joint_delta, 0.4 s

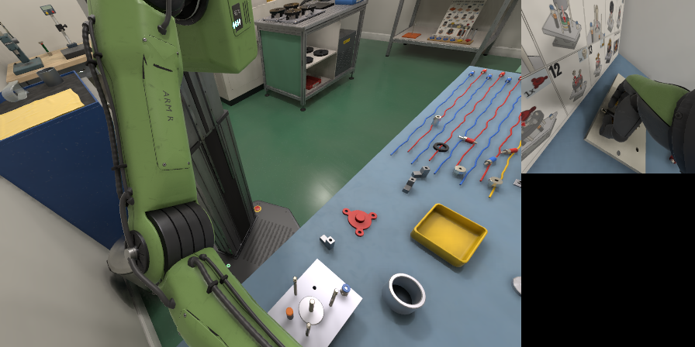R joints 19 39 63 -91 95, 426 -585 867, 0 0 -100, -36 -93 0, 8, tips 17 30 107, 18 64 107, 6 43 74, -10 40 66. Torso joints 793. Base. Camera 380 -449 1351, -36 60 -72, 91 40 -13

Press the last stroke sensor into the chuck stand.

R499500502500501501t500500500i500500501m499500500r500499500 T493 B500500500
